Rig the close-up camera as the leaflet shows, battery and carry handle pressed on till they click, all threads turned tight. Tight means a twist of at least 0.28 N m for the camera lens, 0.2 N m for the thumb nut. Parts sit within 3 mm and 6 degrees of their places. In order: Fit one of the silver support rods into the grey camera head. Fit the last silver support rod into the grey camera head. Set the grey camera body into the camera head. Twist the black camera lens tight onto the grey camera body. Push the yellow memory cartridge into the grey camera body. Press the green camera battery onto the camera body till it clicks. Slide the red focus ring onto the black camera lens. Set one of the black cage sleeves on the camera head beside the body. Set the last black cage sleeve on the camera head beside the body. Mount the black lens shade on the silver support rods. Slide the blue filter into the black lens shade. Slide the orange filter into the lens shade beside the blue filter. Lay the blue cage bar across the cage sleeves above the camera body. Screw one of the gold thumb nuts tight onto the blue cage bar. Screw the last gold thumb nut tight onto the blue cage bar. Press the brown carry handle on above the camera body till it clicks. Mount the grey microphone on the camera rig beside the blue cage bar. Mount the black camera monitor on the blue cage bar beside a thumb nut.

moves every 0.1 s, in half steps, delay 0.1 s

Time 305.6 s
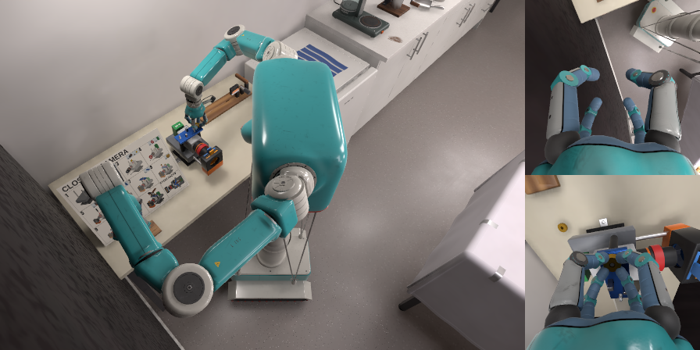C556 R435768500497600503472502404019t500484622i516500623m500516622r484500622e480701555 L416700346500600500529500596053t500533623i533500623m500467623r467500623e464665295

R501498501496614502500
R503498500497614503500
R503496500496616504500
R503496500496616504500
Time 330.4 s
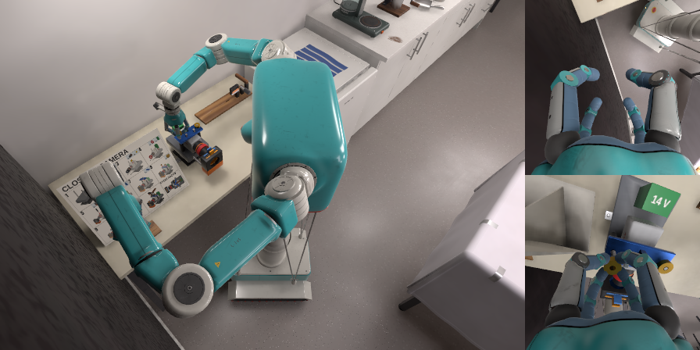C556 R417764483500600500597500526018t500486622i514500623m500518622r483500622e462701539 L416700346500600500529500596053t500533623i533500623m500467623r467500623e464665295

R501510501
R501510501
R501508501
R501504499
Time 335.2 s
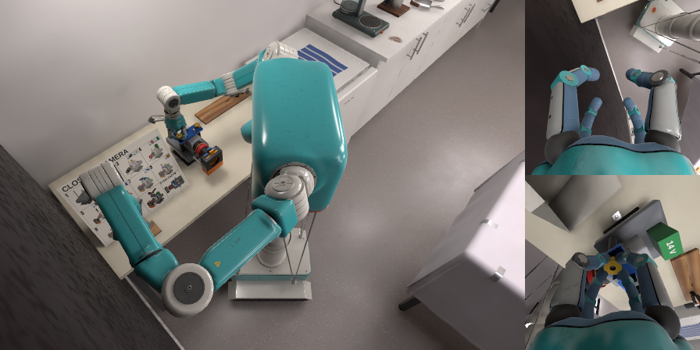C556 R417769483501600500558499582018t500486623i514500623m500518622r483500622e474731524 L416700346500600500529500596053t500533623i533500623m500467623r467500623e464665295

Rt500507497i488500494m501488495r511500495
Rt500501500i499500500m500499500r501500500
Rt500499500i501500500m500501500r499500500
Rt500497500i502500500m500502500r497500500
Rt500496499i503500499m500503499r496500499
Rr497500500
Rr499500500
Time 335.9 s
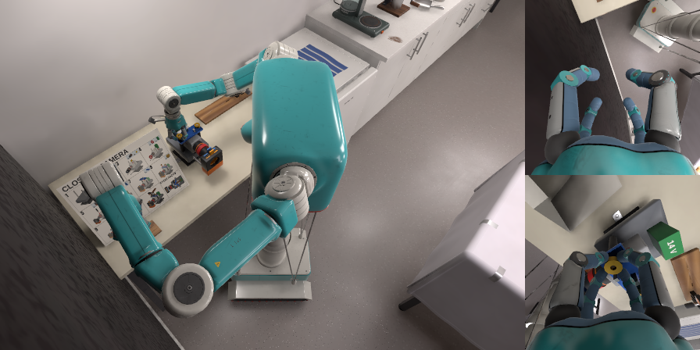C556 R417769483501600500558499582025t500482623i518500624m500520623r480500622e474731524 L416700346500600500529500596053t500533623i533500623m500467623r467500623e464665295

Rm500499500r502500500
R503490500t500499500i503500500r502500500
R504476501t500498501m500499501r501500501
R506474503500474500500m500500501r499500501
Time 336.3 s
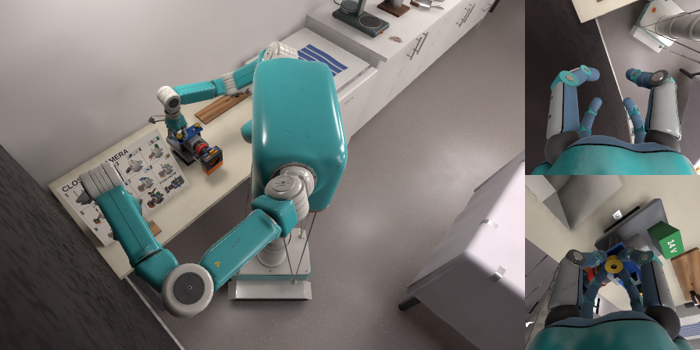C556 R418768483501600500557499582027t500480622i520500623m500521622r480500622e474731524 L416700346500600500529500596053t500533623i533500623m500467623r467500623e464665295

R503484503500430500500e485472527
R501494501500396500500m500501500e481458537
R500496500497384500500e475444543
R501496499497382500500
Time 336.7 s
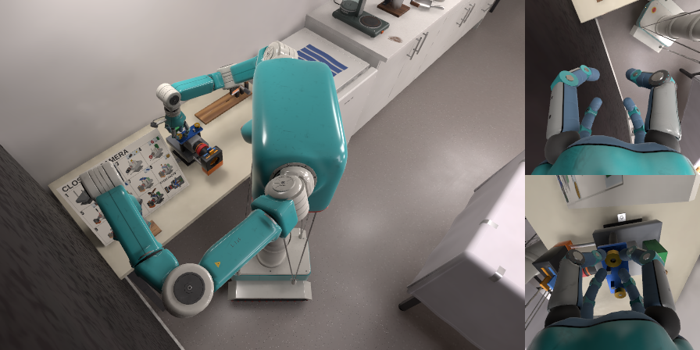C556 R418765483501600501506499600029t500479623i522500623m500521623r479500623e472725529 L416700346500600500529500596053t500533623i533500623m500467623r467500623e464665295

R503498500499382499500
R503498500499382499500
R501498501497382500500
R501496501497382500500e486466517
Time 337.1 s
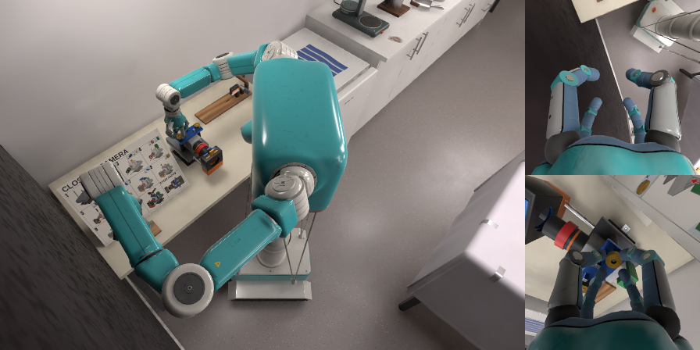C556 R418765483502600501428501569030t500479623i522500623m500522623r479500623e468717534 L416700346500600500529500596053t500533623i533500623m500467623r467500623e464665295

R503496500497382500500
R500496500497382500500
R501498499499384501500
R503498500499384501500
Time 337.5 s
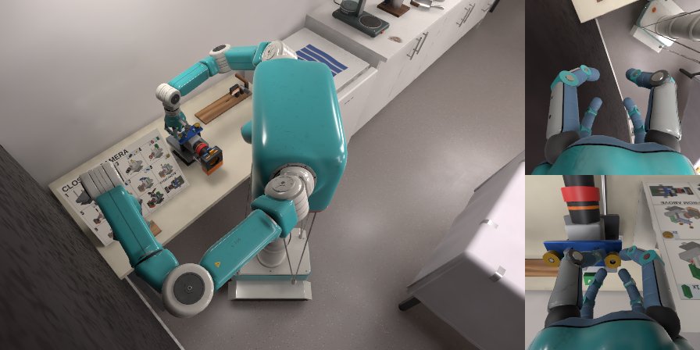C556 R418765483501600500401501490030t500479623i522500623m500522623r479500623e465710537 L416700346500600500529500596053t500533623i533500623m500467623r467500623e464665295

R503498500499382499500
R500496500499382499500
R500496500497380500500
R500496500499382501500
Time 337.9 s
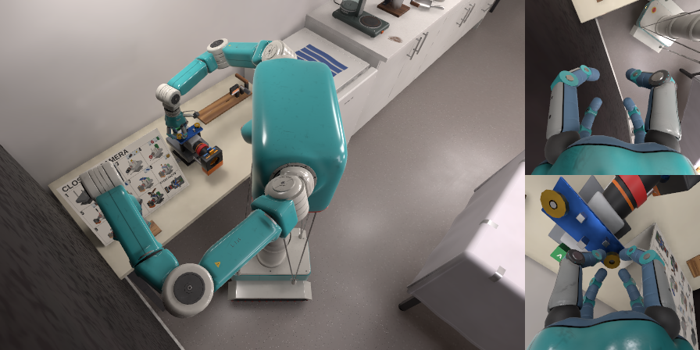C556 R418765483502600500443501418030t500479623i522500623m500522623r479500623e463705538 L416700346500600500529500596053t500533623i533500623m500467623r467500623e464665295

R503498500499382501500
R503498500499382499500
R503498500499382499500
R500496500499382501500
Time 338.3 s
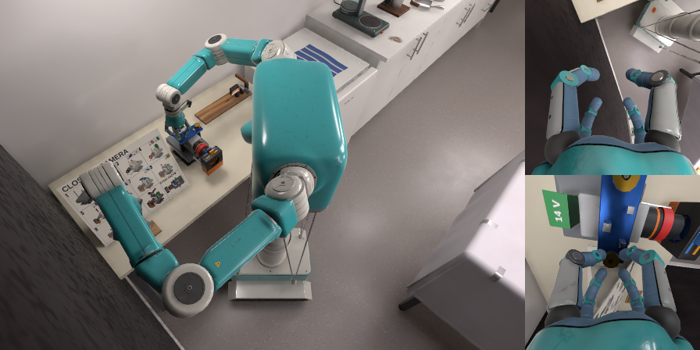C556 R418765483502600501526500403030t500479623i522500623m500522623r479500623e461701539 L416700346500600500529500596053t500533623i533500623m500467623r467500623e464665295

R503496500499382501500
R503496500497382500500
R503498500499382499500
R500500500500408500500
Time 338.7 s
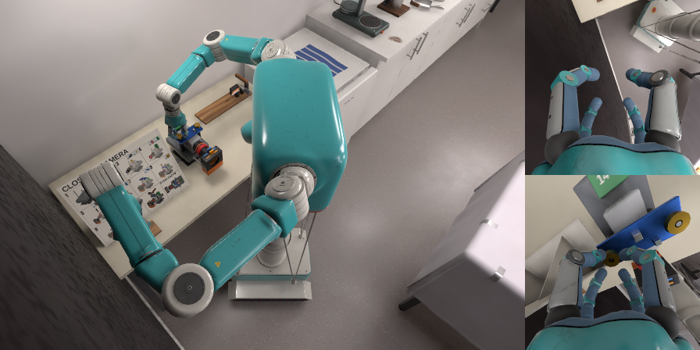C556 R418765483501600500590499457030t500479623i522500623m500522623r479500623e460697540 L416700346500600500529500596053t500533623i533500623m500467623r467500623e464665295

R500506500500454500500
R503508500
R503508500
R503506500
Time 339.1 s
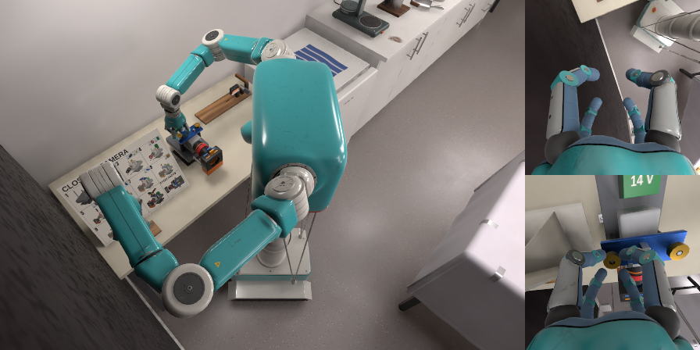C556 R418767483502600501599499487030t500479623i522500623m500522623r479500623e459696539 L416700346500600500529500596053t500533623i533500623m500467623r467500623e464665295

hold
hold
hold
Rt500505500i495500500m500495500r504500500
hold
